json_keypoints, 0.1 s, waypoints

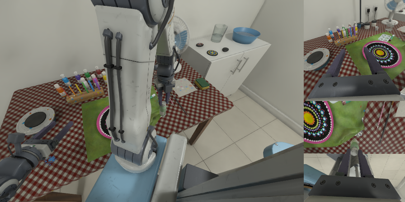R 265 -453 167, -4 5 -100, -77 -64 0, 24. L 618 -177 190, 31 -88 -36, -94 -34 0, 60. Camera 187 -73 631, 22 -60 -76, -94 -34 0
{"right": {"points": [269.8, -459.1, 286.5, 281.4, -439.4, 166.7, 247.8, -467.5, 166.8]}, "left": {"points": [580.5, -71.2, 233.0, 580.4, -190.1, 189.7, 656.2, -163.0, 189.8]}}

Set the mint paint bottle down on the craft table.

{"right": {"points": [249.8, -463.7, 250.4, 256.9, -446.8, 130.5, 230.0, -470.2, 130.9]}, "left": {"points": [581.6, -72.2, 233.2, 581.2, -191.0, 189.8, 657.0, -164.0, 189.7]}}
